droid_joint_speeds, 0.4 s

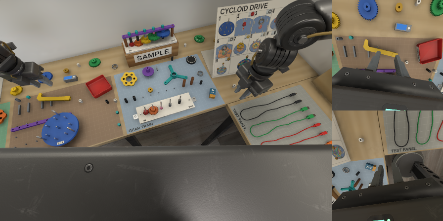R joints 107 43 -126 126 -63 -4 -126, 420 -300 121, 0 0 -100, -92 -40 0, 24. L joints 102 69 -118 103 -65 -6 129, 480 508 113, 17 2 -99, 11 -99 0, 40. Torso joints 779. Base. Camera 111 -1 632, 42 0 -91, -1 -100 0

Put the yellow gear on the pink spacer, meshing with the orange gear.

[0.02, 0.00, 0.00, 0.01, -0.01, 0.02, 0.00, 0.79, 0.00, 0.04, -0.07, -0.83, 0.09, 0.15, 0.14, 0.64, -0.008, 0.000, 0.000, 0.000]
